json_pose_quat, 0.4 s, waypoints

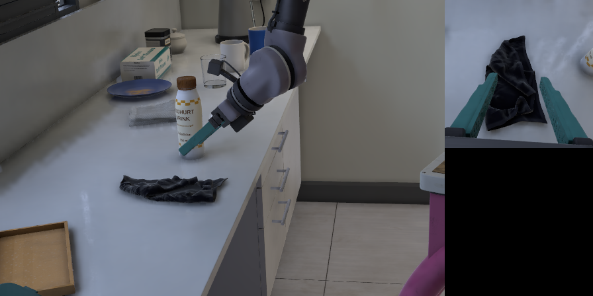R 849 55 924, 74 16 -65, 21 -98 0, 60. Camera -45 1129 1394, 57 -75 -33, -80 -59 -6
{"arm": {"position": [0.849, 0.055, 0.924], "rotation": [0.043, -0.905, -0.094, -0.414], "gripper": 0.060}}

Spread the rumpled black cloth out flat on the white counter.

{"arm": {"position": [0.884, 0.034, 0.851], "rotation": [0.117, -0.881, -0.230, -0.397], "gripper": 0.018}}
